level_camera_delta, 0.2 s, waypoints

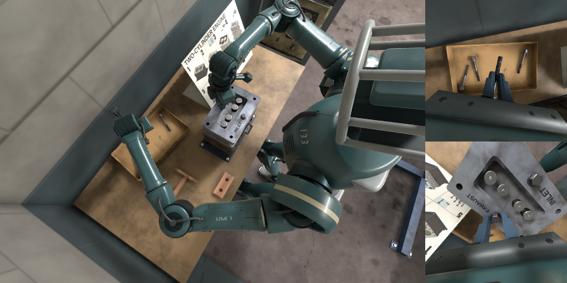R 25 676 379, 0 100 0, 42 0 -91, 26. L -286 748 287, -16 95 26, 83 -1 56, 8. Base. Camera 898, -1 95 32, 100 1 0

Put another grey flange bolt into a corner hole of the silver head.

R500500500500518500474 L500500500500500500492 B499500500
